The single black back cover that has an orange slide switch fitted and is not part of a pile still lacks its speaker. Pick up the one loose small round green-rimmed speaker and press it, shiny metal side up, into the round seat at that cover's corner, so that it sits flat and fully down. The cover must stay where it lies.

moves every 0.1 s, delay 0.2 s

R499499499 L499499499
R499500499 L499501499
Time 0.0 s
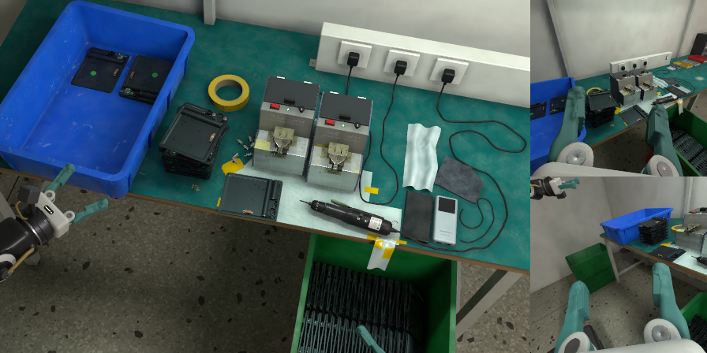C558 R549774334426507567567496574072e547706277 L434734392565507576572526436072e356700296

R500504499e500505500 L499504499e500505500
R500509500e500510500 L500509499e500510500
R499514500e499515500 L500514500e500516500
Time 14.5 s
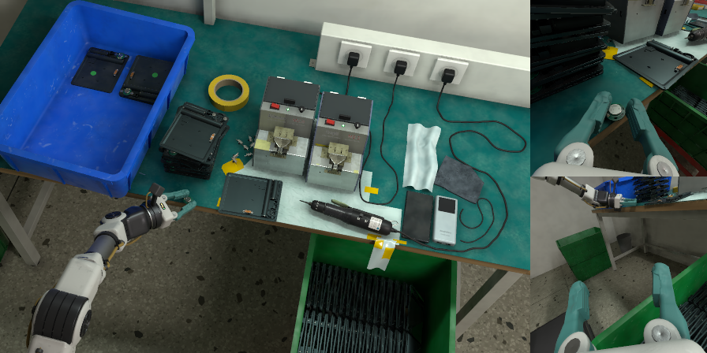C558 R549836335426507567567496574072e547767277 L471828442577528558555517418017e421773345

hold
hold
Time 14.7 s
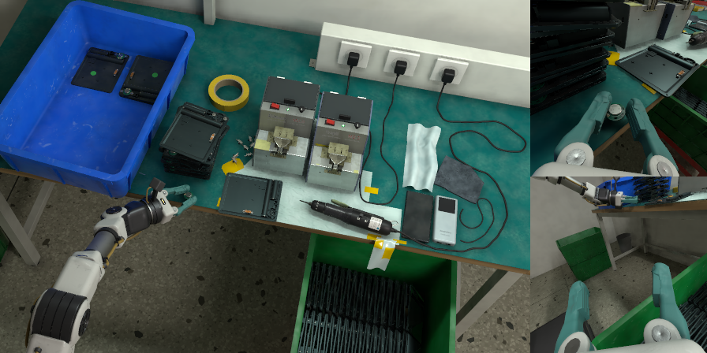C558 R549836335426507567567496574072e547767277 L471826443577528558555517418017e420774345

L507495501500498499500
L515491502500495499500
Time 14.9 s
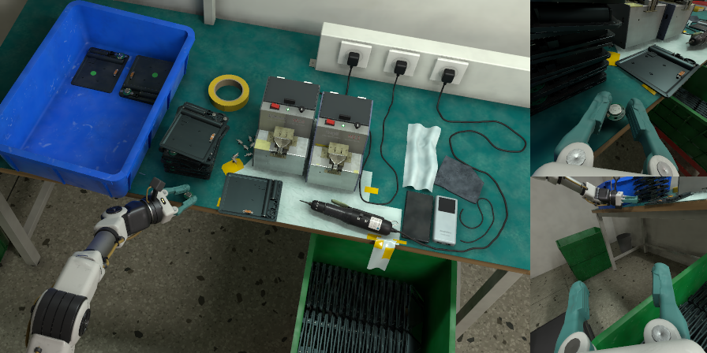C558 R549836335426507567567496574072e547767277 L471826443577528558555517418017e420774345

L525490502500494500500
L532491501501493500500
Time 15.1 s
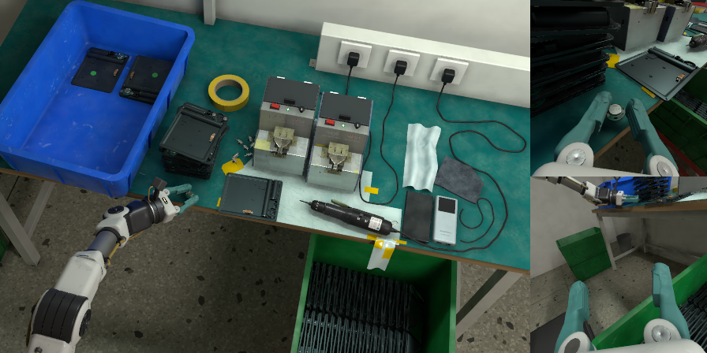C558 R549836335426507567567496574072e547767277 L473825444576527559557517419017e421774345

L541492499501493500500
L548493497500492500500
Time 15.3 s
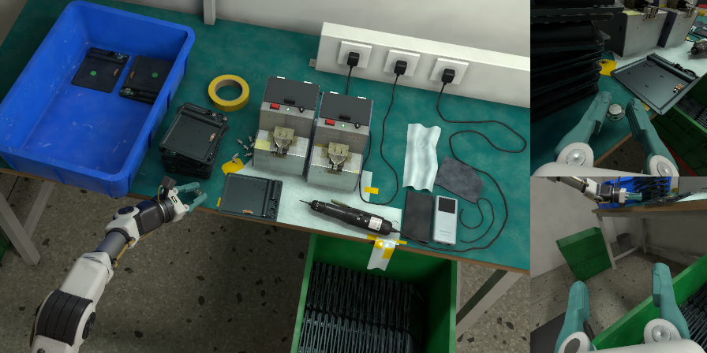C558 R549836334426507567567496574072e547767277 L479823444573527562560517422017e423773344

L551495495500492500500
L552497493500492500500
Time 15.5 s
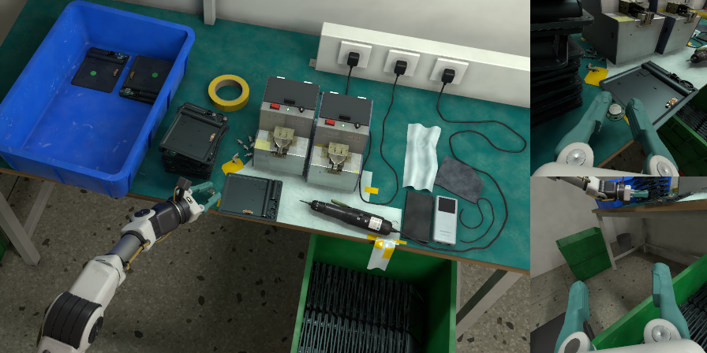C558 R549836335426507567567496574072e547767277 L488822444570527566564517425017e427773343

L551499492500493500500
L550500491501493500500
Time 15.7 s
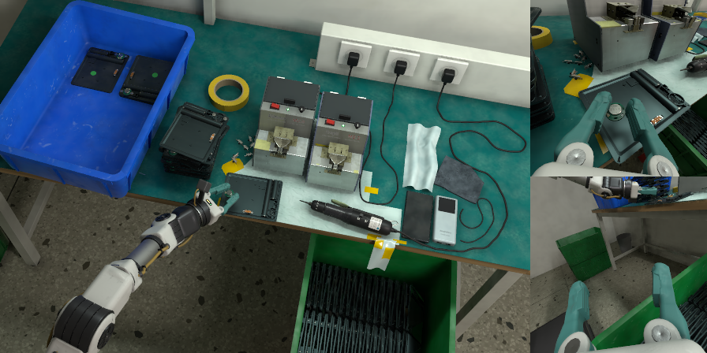C558 R549836335426507567567496574072e547767277 L498821442566527570568517429017e432775342

L542501492501493500500
L535501492501493500500e536524484
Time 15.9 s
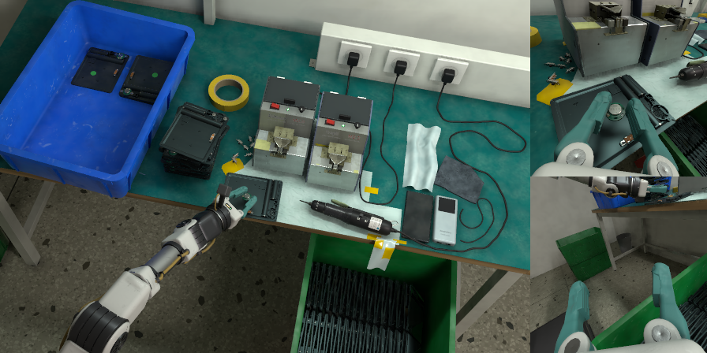C558 R549836335426507567567496574072e547767277 L511822440562527573572517433017e441780339

L525500493500494499500e529521485
L518499494501496499500e521518488
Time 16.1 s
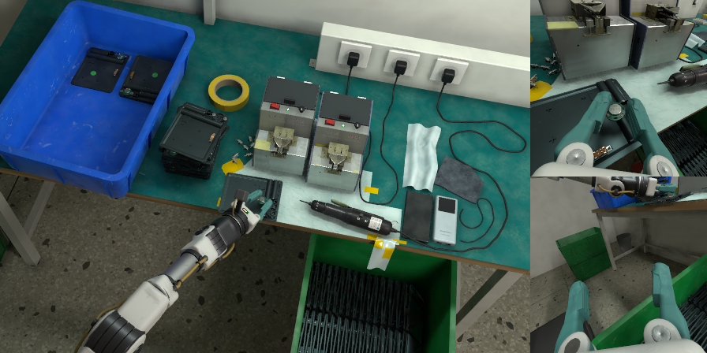C558 R549836335426507567567496574072e547767277 L519822438559527576575517436017e448784336

L509499496
L503499498500499500500
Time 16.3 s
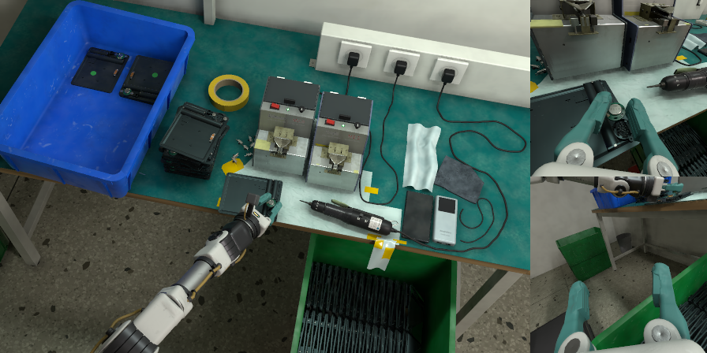C558 R549836335426507567567496574072e547767277 L522822437557527578577517438017e451786334

hold
hold
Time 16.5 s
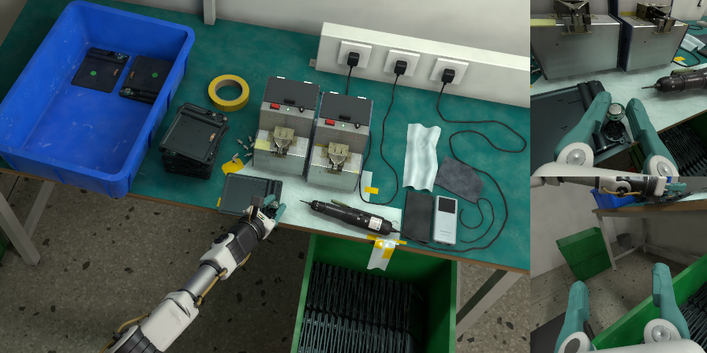C558 R549836334426507567567496574072e547767277 L524822437556526578577517439017e453789332

L497501497
L496502495500500499500
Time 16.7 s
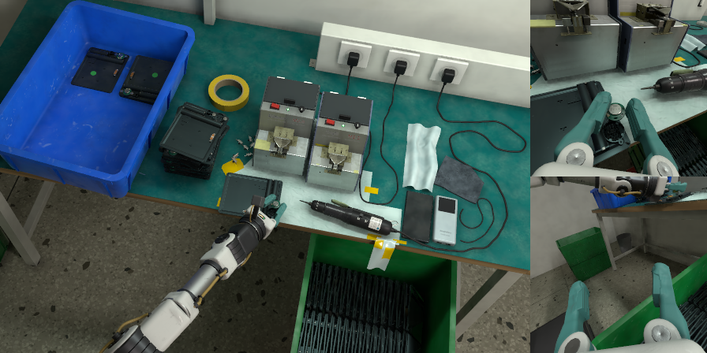C558 R549836334426507567567496574072e547767277 L524822437556527579578517439017e453789332

L496503494499500499500
L496505494499500499500e506499493
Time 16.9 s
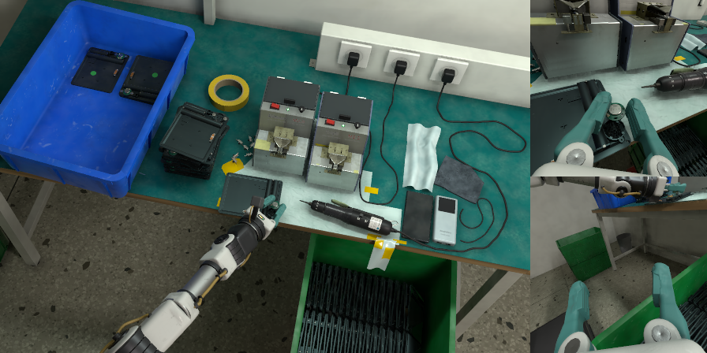C558 R549836335426507567567496574072e547767277 L524823436556527579578517439017e453788332

L496506495499500499500e507502494
L497505496e506503495
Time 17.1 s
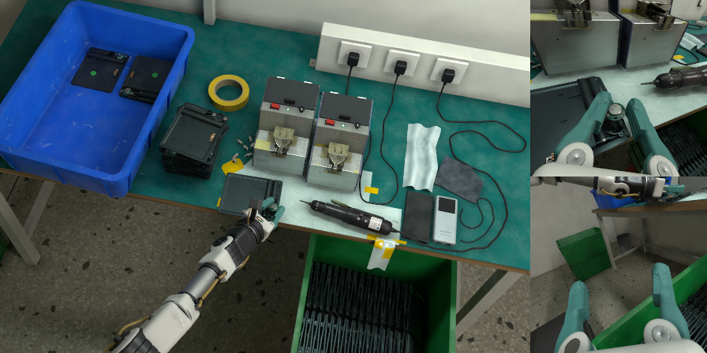C558 R549836334426507567567496574072e547767277 L523824435556527578578516439017e454787331

L498503498e504504498
L499502499
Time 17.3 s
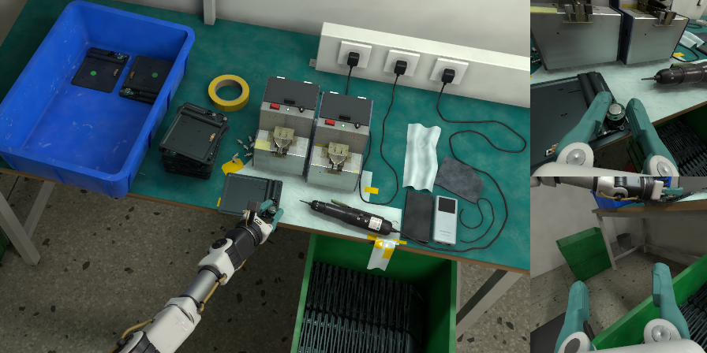C558 R549836335426507567567496574072e547767277 L522825434556527578578515439017e456787329

L499501499
L499501499
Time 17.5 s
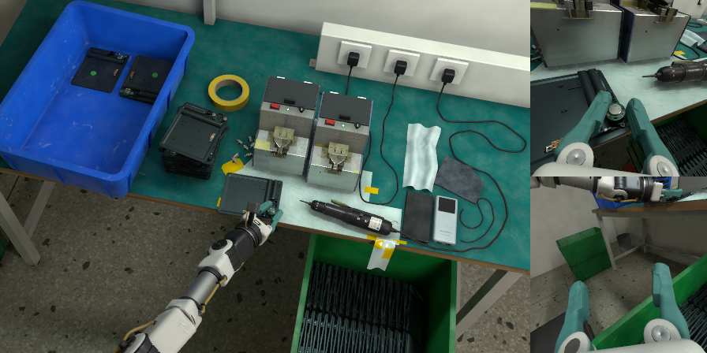C558 R549836335426507567567496574072e547767277 L522826434556527578578515439017e457788328

L499500499
hold
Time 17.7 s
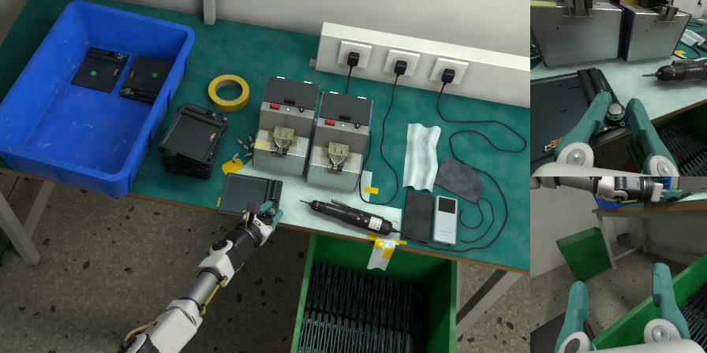C558 R549836335426507567567496574072e547767277 L522826434556527578578515439017e457788328

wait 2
Le503504498
L500500499
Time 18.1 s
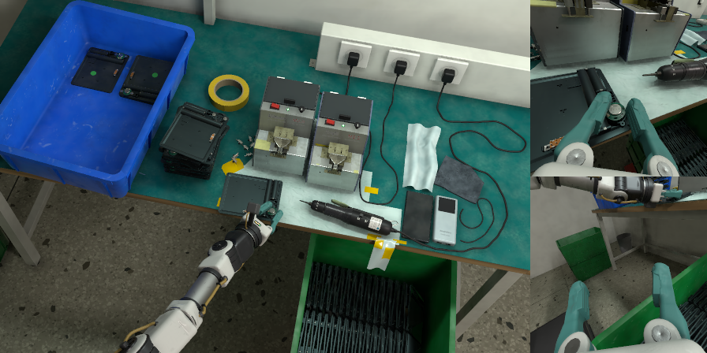C558 R549836334426507567567496574072e547767277 L522826434556527578578515439017e457788328

hold
hold
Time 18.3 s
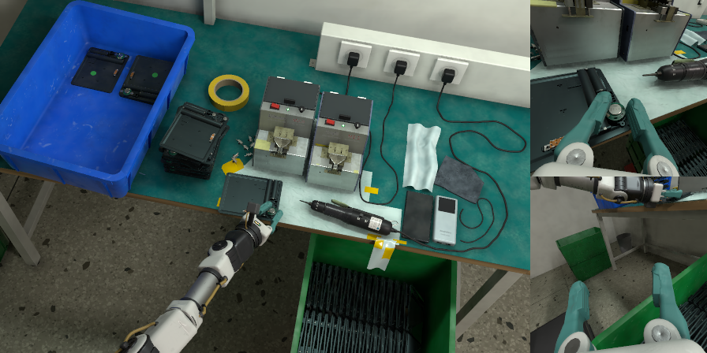C558 R549836335426507567567496574072e547767277 L522826434556527578578515439017e457789328

hold
L498498499
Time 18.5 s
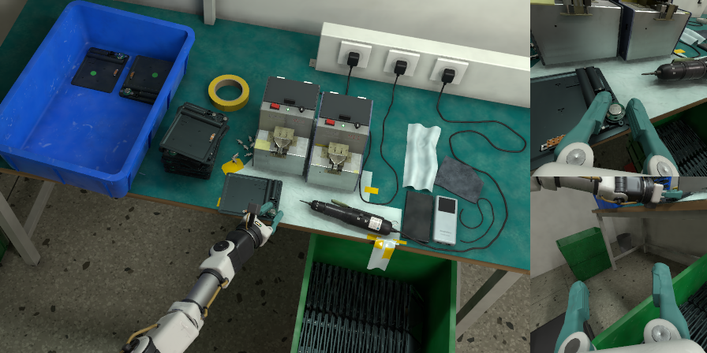C558 R549836335426507567567496574072e547767277 L522827434556527578578515439017e458789327

L497498500
hold
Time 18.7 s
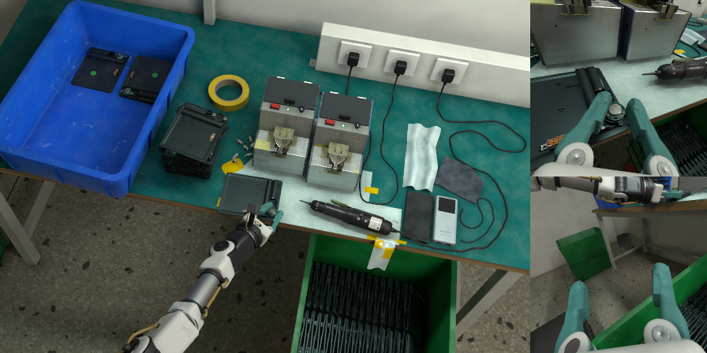C558 R549836335426507567567496574072e547767277 L522827434556527578578515439017e458789327

hold
hold
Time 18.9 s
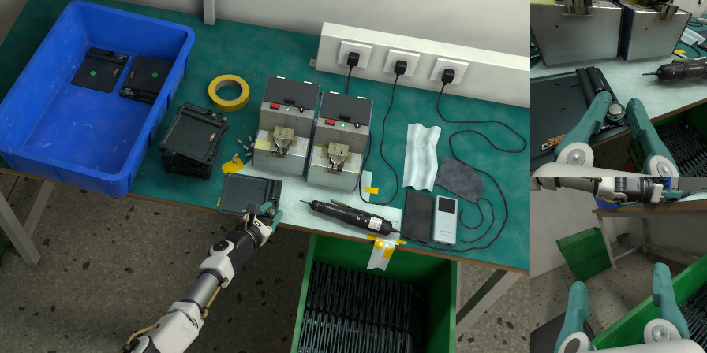C558 R549836335426507567567496574072e547767277 L522827434556527578578515439017e458789327

L499498499
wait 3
L499498500
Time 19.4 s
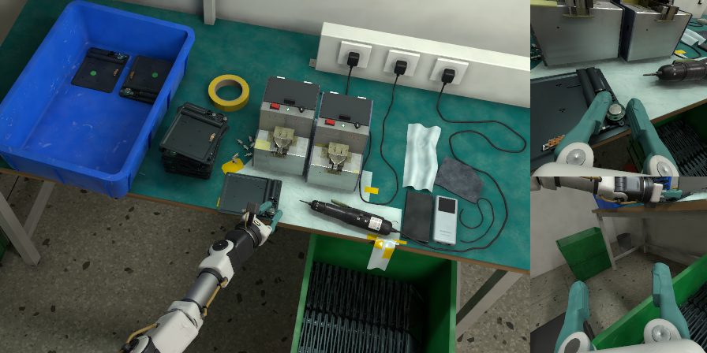C558 R549836335426507567567496574072e547767277 L522826434556527578578515439017e457789327

hold
L498499500
hold
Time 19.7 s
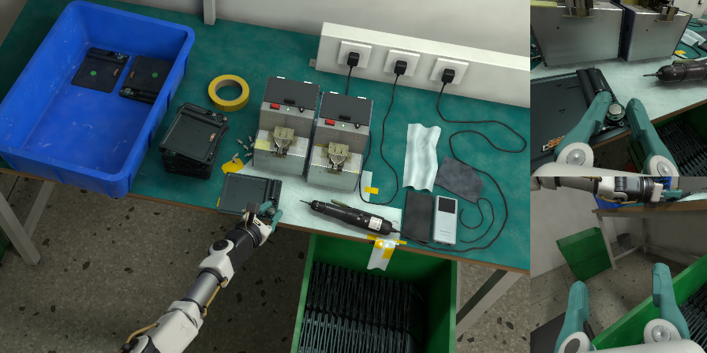C558 R549836335426507567567496574072e547767277 L522826434556527578578515439017e457789328

hold
hold
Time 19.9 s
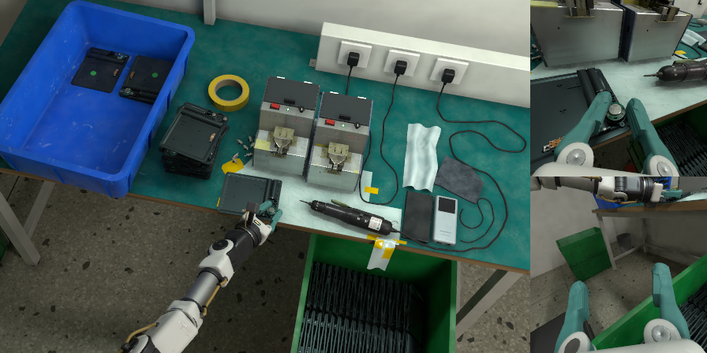C558 R549836335426507567567496574072e547767277 L522826435556527578578515439017e457789328

L499499499500500500515
L499499499500500500506
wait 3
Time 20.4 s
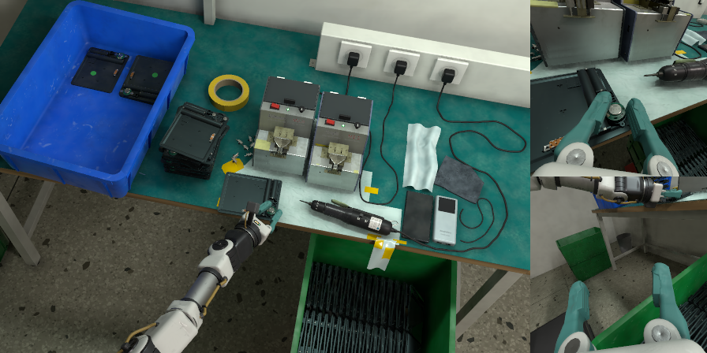C558 R549836335426507567567496574072e547767277 L522826435556527578578515439018e457789328

hold
L499497499
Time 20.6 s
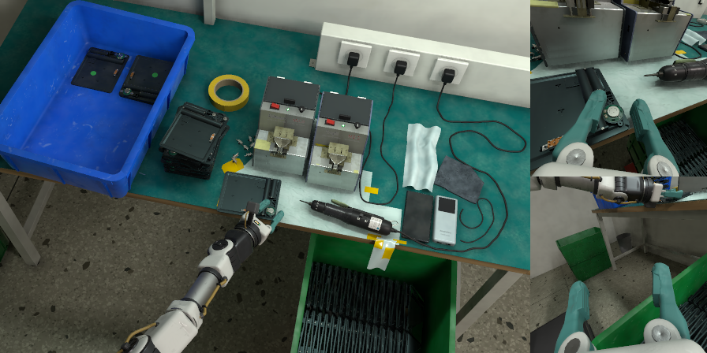C558 R549836335426507567567496574072e547767277 L522826435556527578578515439023e457789328

L499495499
L499494499499500498500
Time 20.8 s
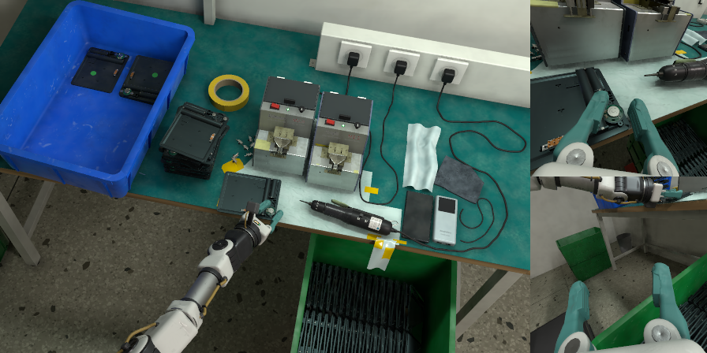C558 R549836335426507567567496574072e547767277 L522826435556527578578515439023e457789328

L499495499496500495500
L498495499494500492500
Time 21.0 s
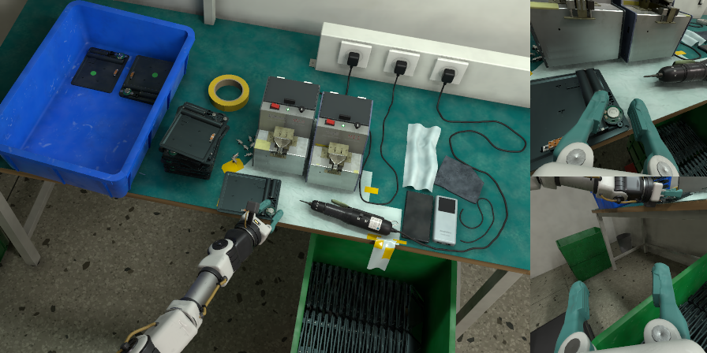C558 R549836335426507567567496574072e547767277 L522826435556527578578515439023e457788328

L497495499494500491500
L498497499496501493500
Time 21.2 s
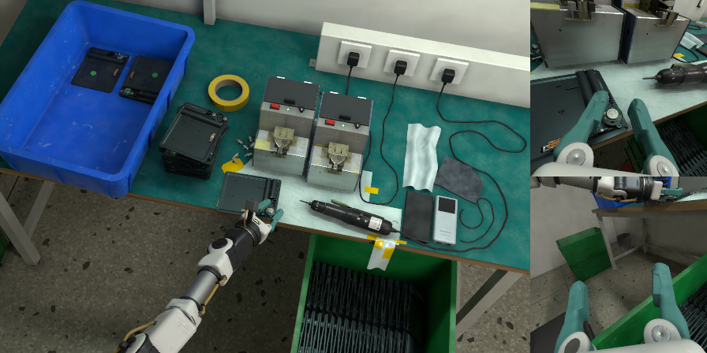C558 R549836334426507567567496574072e547767277 L522825434557528577578511439023e456787328

hold
L499498499499500499500
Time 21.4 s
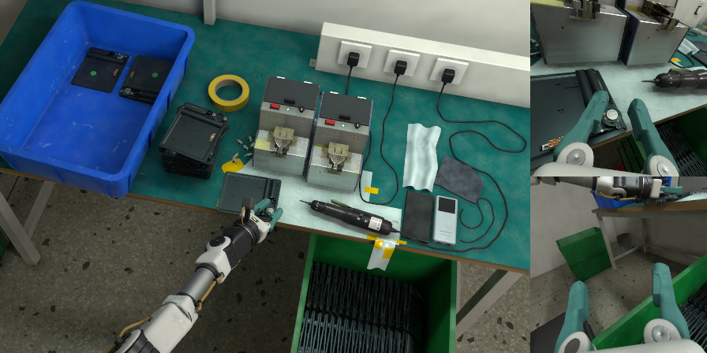C558 R549836335426507567567496574072e547767277 L521824434559528576579503438023e454786330

hold
hold
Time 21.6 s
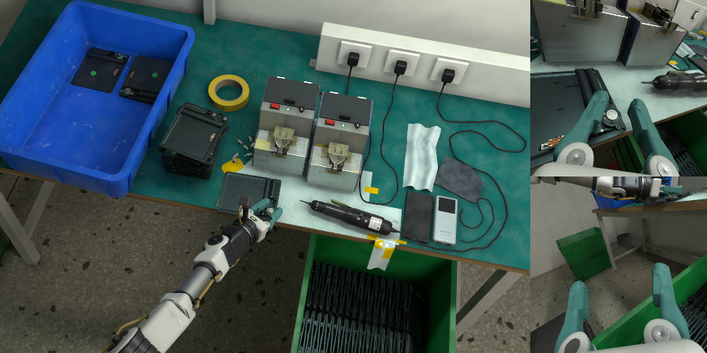C558 R549836335426507567567496574072e547767277 L521824435560527575578500438023e454785330

L498500501500500500477
L497500502
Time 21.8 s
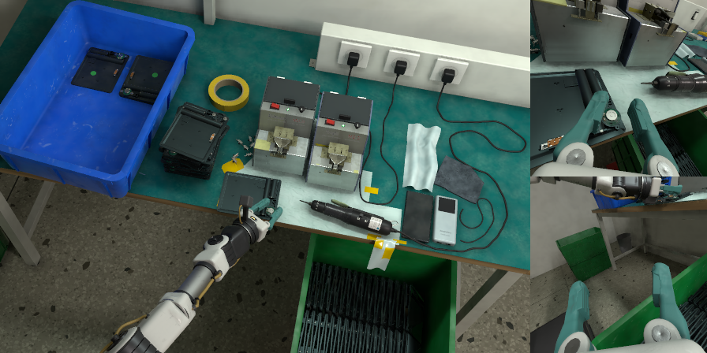C558 R549836335426507567567496574072e547767277 L521824435560527575579499438023e453785330

L497501501
hold
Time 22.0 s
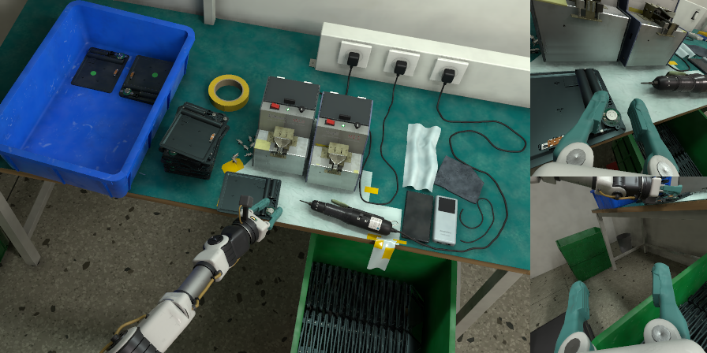C558 R549836334426507567567496574072e547767277 L521824435560527575579499438023e453785331

L499500499
L499500499
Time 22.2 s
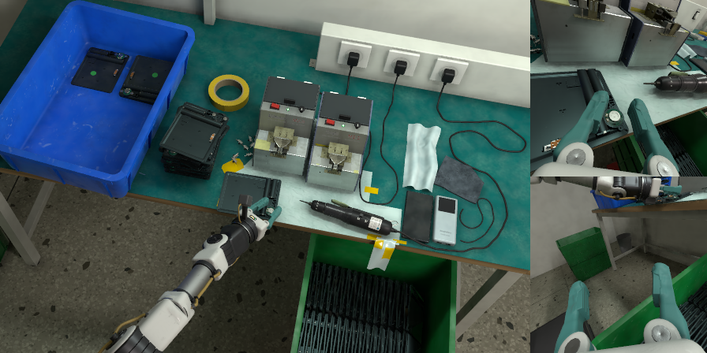C558 R549836335426507567567496574072e547767277 L521824435560528575579499438023e453785331

L499502499
L499503499
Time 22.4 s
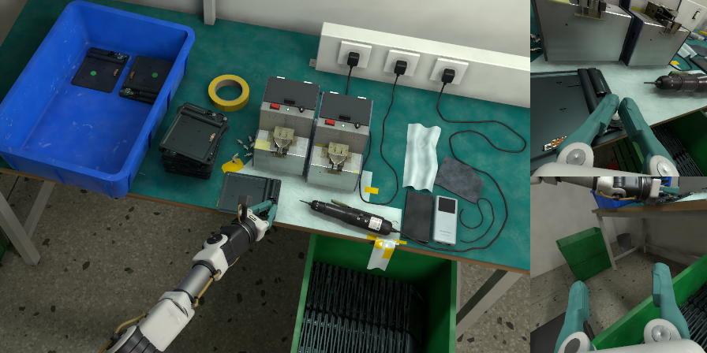C558 R549836335426507567567496574072e547767277 L521824435560528575579499438000e453786331

L499502499
L499501499
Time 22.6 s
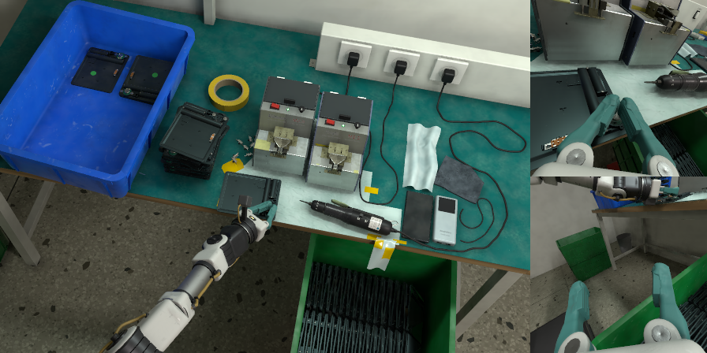C558 R549836335426507567567496574072e547767277 L521825435560528575579499438000e453786331

L499501499
hold
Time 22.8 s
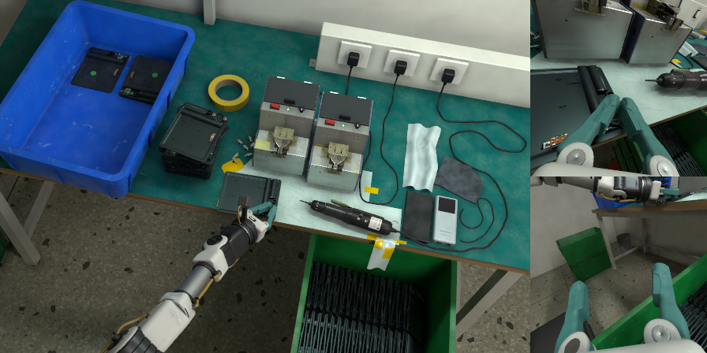C558 R549836335426507567567496574072e547767277 L521826435560528575579499438000e454786331

L499501499500500501500
hold
L499502499
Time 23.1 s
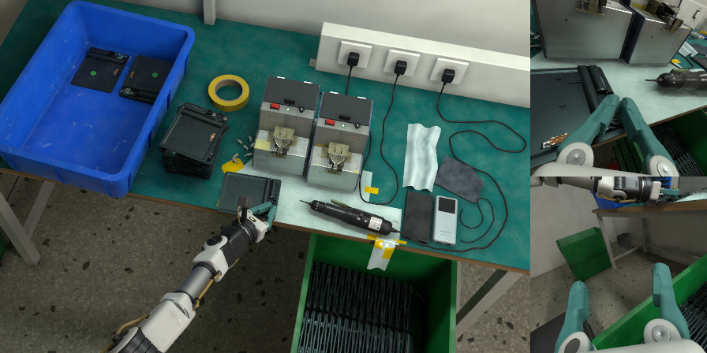C558 R549836334426507567567496574072e547767277 L521826435560527575579499438000e454787331

hold
L499503499
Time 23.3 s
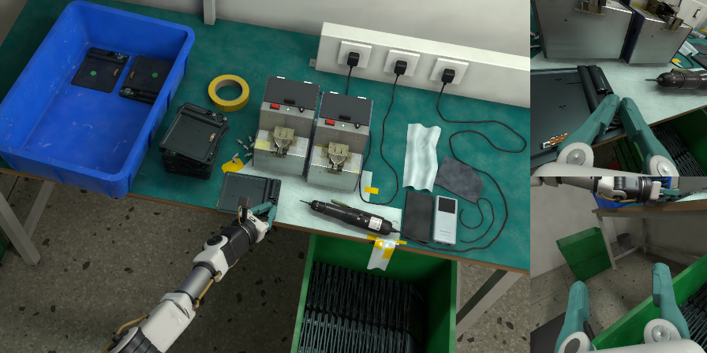C558 R549836334426507567567496574072e547767277 L521826435560527576579500438000e454787331

L499504499
hold
L499505499
hold
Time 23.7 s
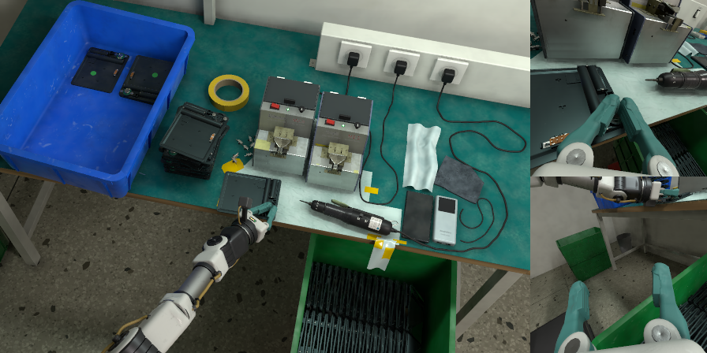C558 R549836334426507567567496574072e547767277 L521826435560527576579500438000e454787331

hold
L499499499
L499493499499500500520
L499488499
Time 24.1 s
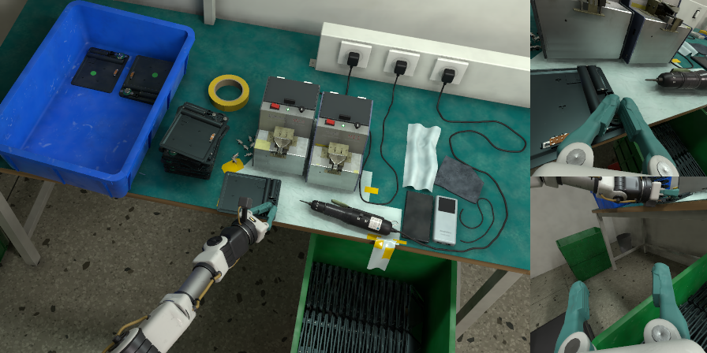C558 R549836334426507567567496574072e547767277 L521826435560527576578500438000e454787331

L499486498500500500540
L499489498500500500540
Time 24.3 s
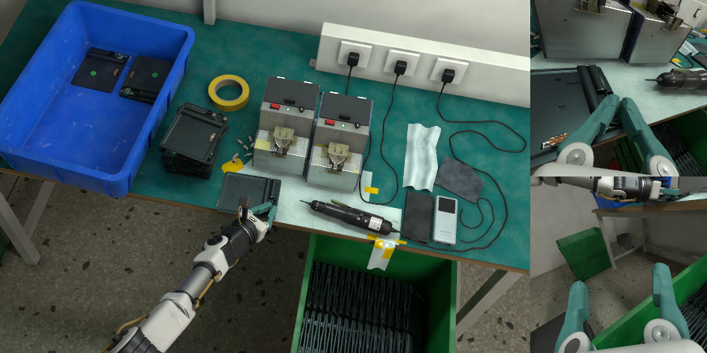C558 R549836335426507567567496574072e547767277 L521825435559528575579500438000e453786331

L499493498500500500523
L499496499
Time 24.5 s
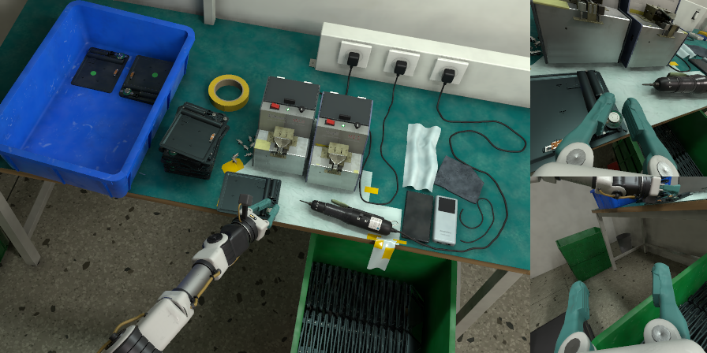C558 R549836334426507567567496574072e547767277 L521822435559528575579500438034e452784331

L499498499
hold
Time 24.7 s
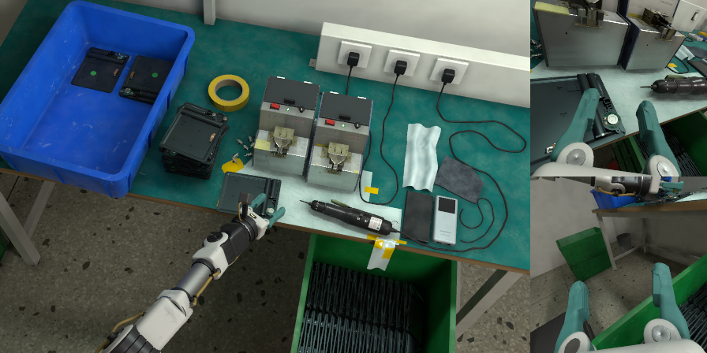C558 R549836334426507567567496574072e547767277 L521821435559528575579500438044e452783331

hold
L497491496500500500511
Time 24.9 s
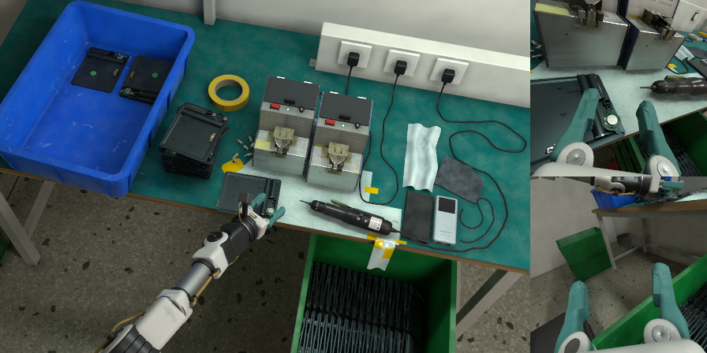C558 R549836335426507567567496574072e547767277 L521821435559528575579500438044e452783331

L494483492500500500528
L489474486
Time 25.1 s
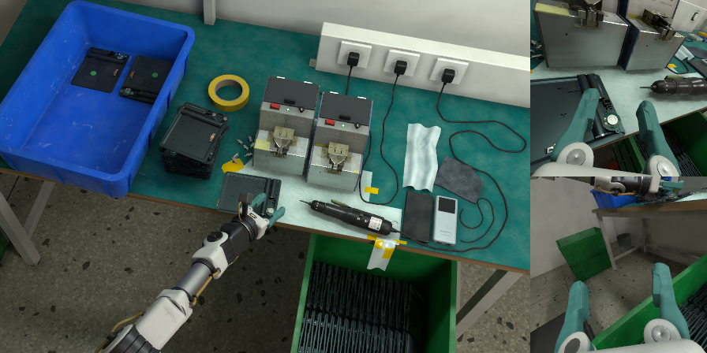C558 R549836335426507567567496574072e547767277 L520820435559528575579500438055e452782330

L485471481
L483470478e495468476
